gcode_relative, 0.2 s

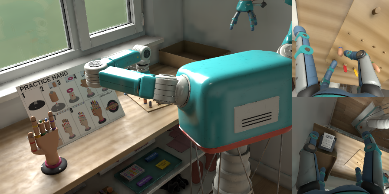R 438 -324 328, 0 0 -100, 0 100 0, 126, tips 0 -73 123, 72 0 123, 0 72 123, -72 0 123. L 450 229 68, 0 0 -100, 99 -16 0, 28, tips 0 20 123, 94 0 110, 0 -21 123, -92 0 113. Base. Camera -936 692 797, 84 -28 -46, -35 -93 -7

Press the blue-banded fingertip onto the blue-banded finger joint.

T2 G91 G1 X-0.3 Y0.0 Z-11.8
T2 M100 (ring) -0.9 0.0 -0.8
